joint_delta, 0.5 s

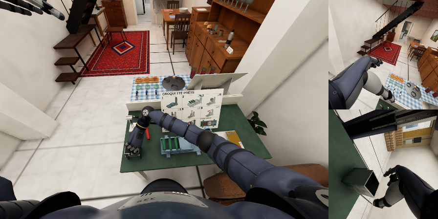R joints 43 -3 -66 68 89 -85 -139, 351 182 915, -4 64 -76, -100 -6 0, 54, tips 15 0 124, 15 94 126, 7 43 74, -10 40 66, -21 39 59. L joints 92 60 -35 121 64 -103 102, 496 279 1471, 60 -47 -65, -70 -71 -13, 96, tips 15 12 123, 21 -106 124, 4 -106 125, -13 -107 122, -28 -104 102. Torso joints 820. Base. Head -1 52. Camera 126 0 1525, 62 -1 -78, -2 -100 0

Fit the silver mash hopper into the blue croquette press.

R502502492496505509496500t500500500i500500500m500500500r500500500l500500500 L498500500501500501501500 T501 B500500500
